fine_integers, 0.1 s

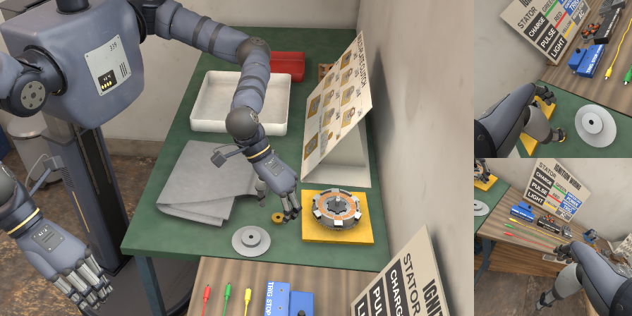R 415 -447 1052, 0 0 -100, 100 0 0, 96, tips 15 -12 123, 21 106 124, 4 106 125, -13 107 122, -28 104 102. L 608 -56 946, 1 0 -100, -98 20 -1, 57, tips 15 -10 124, 24 -82 125, 6 -83 125, -10 -40 66, -21 -39 59. Camera 892 -688 1705, -39 65 -65, 87 49 -4
41509,-44747,105183,-22207,-22208,-16,9600,1493,-1203,12306,2112,10564,12424,394,10632,12533,-1255,10668,12163,-2816,10435,10223,60848,-5563,94598,-19906,24263,-67,5739,1468,-1009,12448,2392,-8235,12532,634,-8261,12543,-987,-3996,6641,-2130,-3872,5936

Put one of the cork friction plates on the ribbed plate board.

41536,-44706,105192,-22209,-22208,-8,9600,1492,-1200,12307,2113,10562,12425,393,10631,12533,-1256,10666,12164,-2816,10434,10224,64784,-1489,94781,-20222,24000,-63,5777,1474,-1018,12450,2386,-8209,12527,630,-8272,12541,-995,-4016,6621,-2055,-3886,5950
